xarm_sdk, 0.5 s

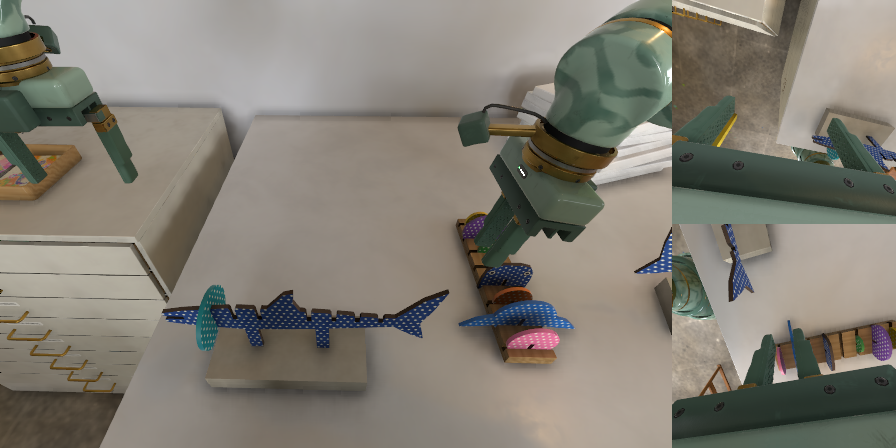R 421 -187 197, 1 18 -98, 100 -3 0, 22. L 504 327 249, 0 0 -100, 0 -100 0, 110. Base. Head 0 43. Camera 158 0 484, 73 0 -69, 0 -100 0
right.set_servo_cartesian([420.6, -187.1, 196.7, 179.9, -10.2, 88.1])
right.set_gripper_position(172)
left.set_servo_cartesian([504.1, 327.3, 249.2, 180.0, 0.1, 0.0])
left.set_gripper_position(850)
base.move(0.0, 0.0, 0.0)
head.move(-0.1, 43.4)

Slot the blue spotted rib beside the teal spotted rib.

right.set_servo_cartesian([420.6, -280.7, 121.7, 180.3, -9.8, 88.4])
left.set_servo_cartesian([504.2, 327.6, 249.0, 180.0, 0.0, 0.0])
base.move(0.0, 0.1, 0.0)
